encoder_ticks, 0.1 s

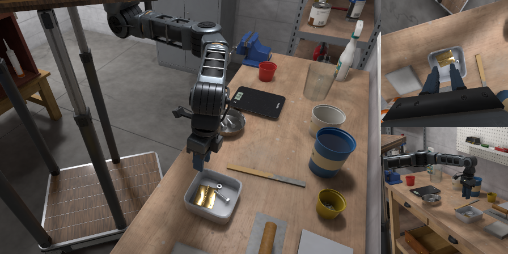R joints 49 94 87 64 85 97 111, 432 -659 1047, -4 6 -100, 70 71 2, 28. Torso joints 336. Camera 282 -1138 1628, 18 72 -67, 97 -25 -1
2601,3113,3036,2778,3015,3147,3312,28,336

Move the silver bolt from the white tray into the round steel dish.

2622,3088,3057,2672,3038,3127,3463,28,336
